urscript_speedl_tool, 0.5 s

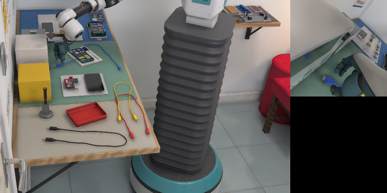R -337 980 1749, -6 100 -6, -53 2 85, 29, tips 15 25 125, 24 68 125, 7 69 125, -10 40 66, -21 40 59. Base. Camera 1020, 5 56 83, 100 -8 0

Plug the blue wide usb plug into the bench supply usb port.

speedl(in_tool([-0.002, 0.001, 0.039, -0.01, -0.02, 0.00]), a=5)
rq_move(179)
set_thumb([0.000, 0.000, 0.000])
set_index([0.000, 0.000, 0.000])
set_middle([0.000, 0.000, 0.000])
set_ring([0.000, 0.000, 0.000])
set_little([0.000, 0.000, 0.000])
set_base([0.000, -0.001, 0.000])
